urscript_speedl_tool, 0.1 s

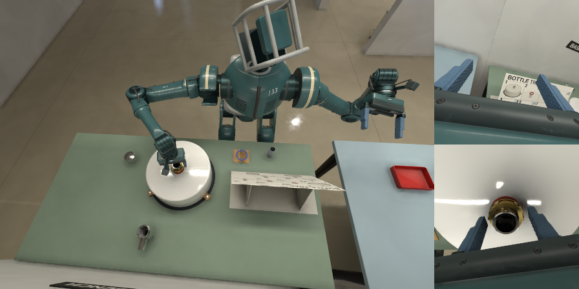R -217 847 358, 0 100 -1, -99 0 -16, 70. L 540 576 365, -25 24 -94, -96 -16 22, 110. Base. Camera 1736, -3 87 48, 100 3 0

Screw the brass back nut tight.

speedl(in_tool([0.000, 0.000, 0.000, -0.02, 0.01, -2.06]), a=5) # right
rq_move(92) # right
speedl(in_tool([0.000, 0.000, 0.000, 0.00, 0.00, 0.00]), a=5) # left
rq_move(0) # left
set_base([0.000, 0.000, 0.00])
